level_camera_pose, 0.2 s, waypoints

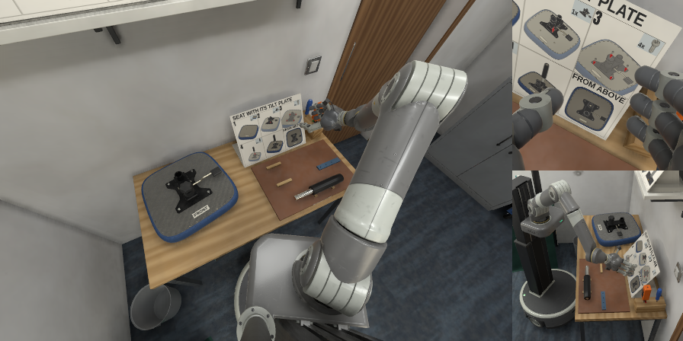R 267 672 731, -54 58 61, 65 -17 74, 70, tips 0 -48 176, 30 45 178, 0 45 178, -30 45 178. Base. Head 5 57. Camera 931, 0 84 54, 100 0 0
R567668433446558561565483574070t500500500i500500500m500500500r500500500 B500500500 E500500

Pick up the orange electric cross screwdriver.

R578669438448552567573487567070
